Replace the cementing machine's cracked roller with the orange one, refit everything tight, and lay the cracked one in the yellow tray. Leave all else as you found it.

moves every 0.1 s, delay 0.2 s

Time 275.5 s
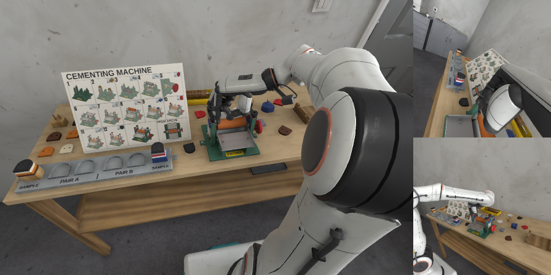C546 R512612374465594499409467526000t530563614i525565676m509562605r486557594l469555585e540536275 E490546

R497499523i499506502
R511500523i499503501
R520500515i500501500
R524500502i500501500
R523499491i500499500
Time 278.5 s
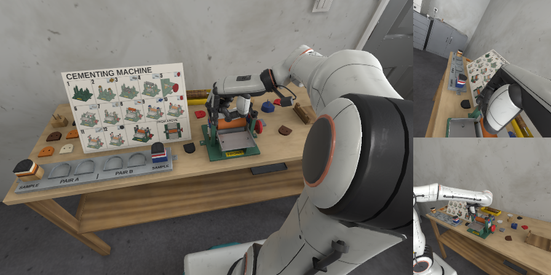C546 R512610372465594499409467526000t530563614i525567676m509562605r486557594l469555585e539536272 E490546

R487496543
R486499543
R488506538
R490512531
R495517517
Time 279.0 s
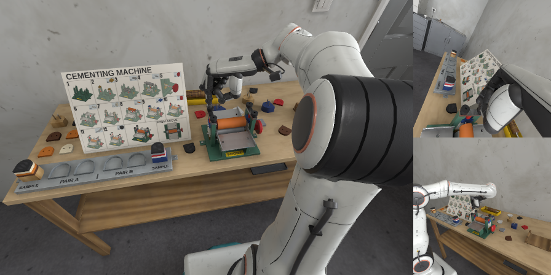C546 R506604388466594497409468526000t530563614i525567677m509562605r486557594l469555585e541539286 E490546

R498519505
R500513499
hold
hold
hold
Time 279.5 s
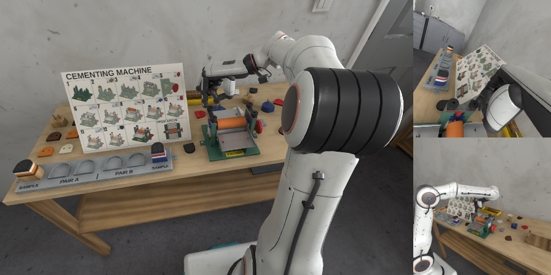C546 R503612397465594497409467526000t530563614i525567677m509562605r486557594l469555585e542541295 E490546

R511498499
R521497499
R525497495i500498499
R522499488i500498499
R514499480i501492498
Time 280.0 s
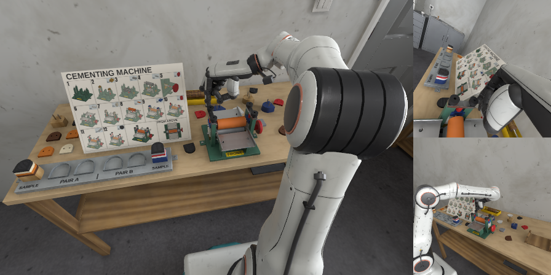C546 R508611397465594498409467526000t530563614i524571678m509562605r486557594l469555585e543541295 E490546

R503500475
R490500477
R482499486i500502501
R478499497
R479499507
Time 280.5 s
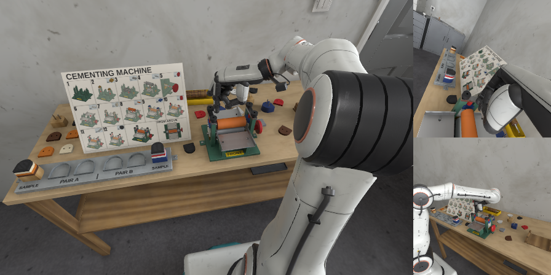C546 R512612388465594499410466526000t530563614i525565676m509562605r486557594l469555585e543539287 E490546

R487500517i499502501
R497500522i499503501
R511500522
R521499515
R524499502
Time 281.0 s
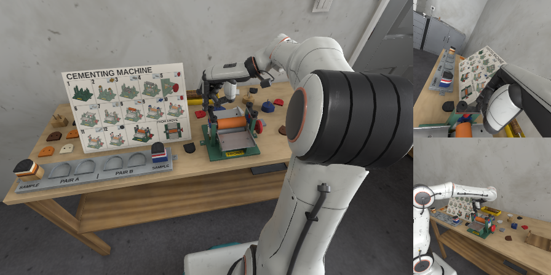C546 R504612393466594497409467526000t530563614i524570678m509562605r486557594l469555585e542540291 E490546

R523500490i501494498
R515499480
R504499474i501494498
R490500476i501495498
R483500485i500500501
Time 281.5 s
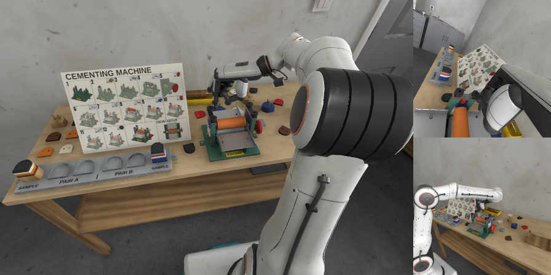C546 R514612393465594499410466526000t530563614i524568677m509562605r486557594l469555585e544540292 E490546

R479500497
R481499507
R488499517i499502501
R497499523i499504502
R511500523i499504501
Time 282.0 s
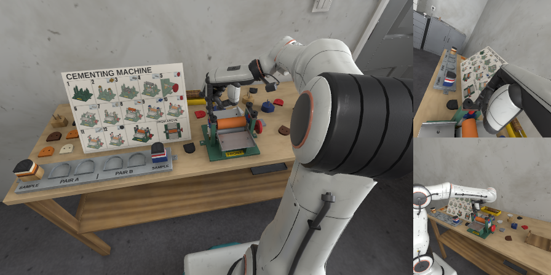C546 R506612388465594498409467526000t530563614i525563675m509562605r486557594l469555585e541539287 E490546

R521500515
R525499502i500501500
R523499491
R514499481i501495499
R504499475i501491498
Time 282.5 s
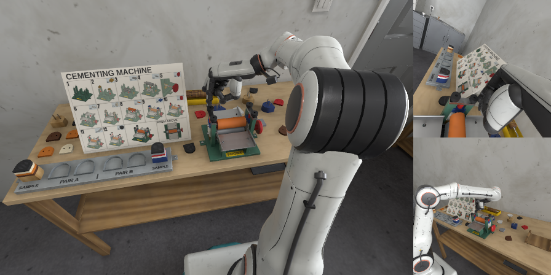C546 R510612396465594498409467526000t530563614i523576679m509562605r486557594l469555585e544541295 E490546

R489499473i501493498
R480500481i501496499
R478500496i500498499
R481500508i500501500
R488499517
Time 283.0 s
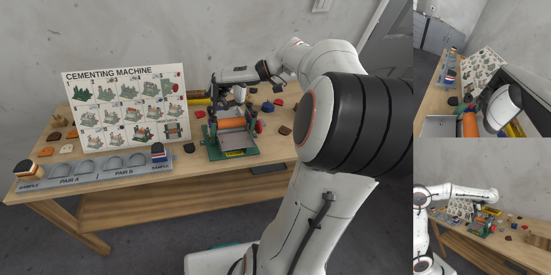C546 R510612387465594499409467526000t530563614i525566676m509562605r486557594l469555585e542538286 E490546

R498499522i499503502
R511500523
R520500515i500499500
R525500503i500497499
R524500491i501495499
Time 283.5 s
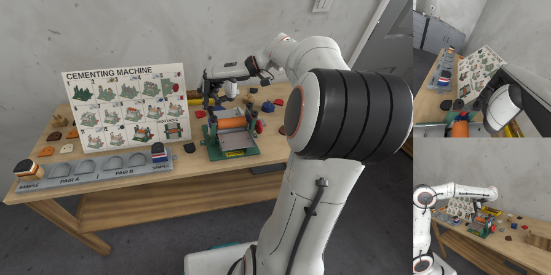C546 R505612395465594497409467526000t530563614i524571678m509562605r486557594l469555585e542541293 E490546

R516499481i501494498
R504499474i501493498
R491499475i501496499
R483499484i500501500
R479500497
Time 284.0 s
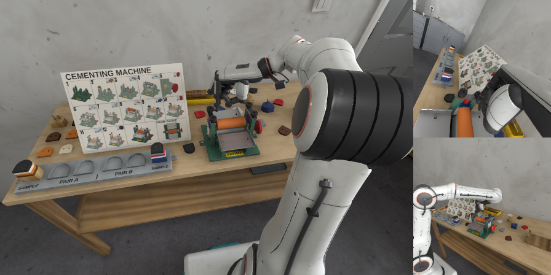C546 R513612390465594499410466526000t530563614i525566676m509562605r486557594l469555585e543540290 E490546

R480499509
R487499522i499502501
R494499530
R500500524i500501500
Ri500498500
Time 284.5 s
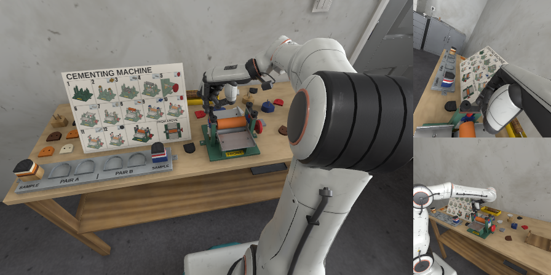C546 R504612391466594497409467526000t530563614i524568677m509562605r486557594l469555585e542539290 E490546

hold
Ri500501500
Ri500500501
Ri500498500
R506499499i500499500
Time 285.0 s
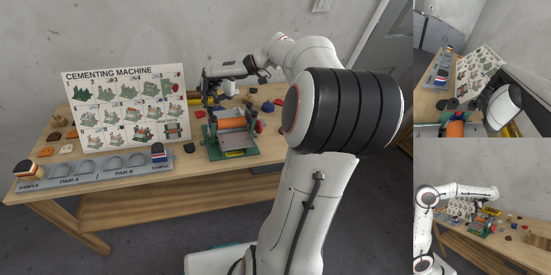C546 R503612397465594498409467526000t530563614i525567676m509562605r486557594l469555585e542541295 E490546

R516499499i500502501
R523499496
R524499491
R518499484
R508499477i501495499
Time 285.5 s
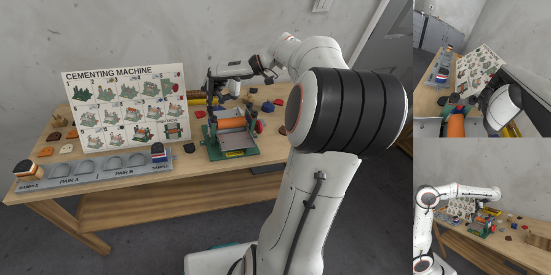C546 R509612397465594498409466526000t530563614i524572678m509562605r486557594l469555585e543541295 E490546

R496499473i501496499
R485500475
R484491483500499496500i500499500
R489476491500500489500
R494468497500500481500i500501500
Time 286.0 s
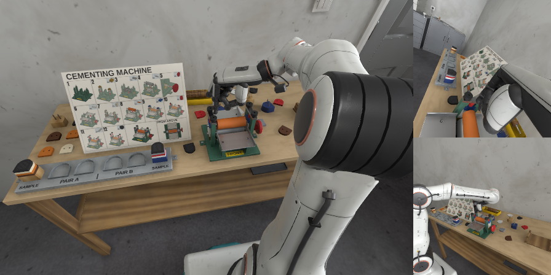C546 R511612387465594499410466526000t530563614i525567677m509562605r486557594l469555585e542538286 E490546

R494471499501499476500
R496480500501500480500
R498489500501500490500i499502501
hold
hold
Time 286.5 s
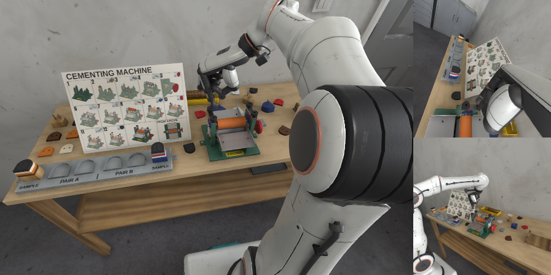C546 R509600385496600499403496525000t530562614i525565676m509562605r486557594l469555585e538537278 E490546

hold
R500500499500500500500t500500503i499505502m500500501
Rt499498525i499524506m499501516
Rt496474554i501544506m498515545
R501499499t493442556i505559501m499555565l501500500
